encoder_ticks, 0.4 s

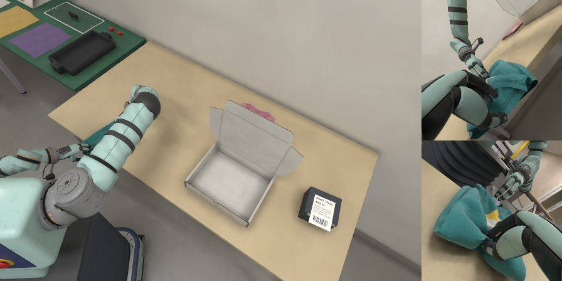R joints 95 49 -122 67 -34 81 31, 495 -200 818, -8 13 -99, -54 83 16, 0, tips 16 37 102, 18 50 106, 3 44 103. L joints 38 28 -61 124 27 -68 57, 366 -72 830, 20 -30 -93, -60 71 -36, 28, tips 12 -19 105, 18 -60 106, 3 -60 106. Torso joints 217. Base. Camera -159 -513 1745, 55 -7 -84, -5 -100 5
3130,2611,662,2810,1664,2970,2396,0,16,37,102,18,50,106,3,44,103,2479,2361,1356,3462,2353,1275,2699,28,12,-19,105,18,-60,106,3,-60,106,217,0,0,2048

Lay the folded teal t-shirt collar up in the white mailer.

3129,2610,662,2810,1664,2970,2396,0,17,63,87,16,27,94,4,38,100,2419,2411,1356,3453,2204,1520,2633,39,13,-14,105,18,-64,106,3,-65,106,217,0,0,2048
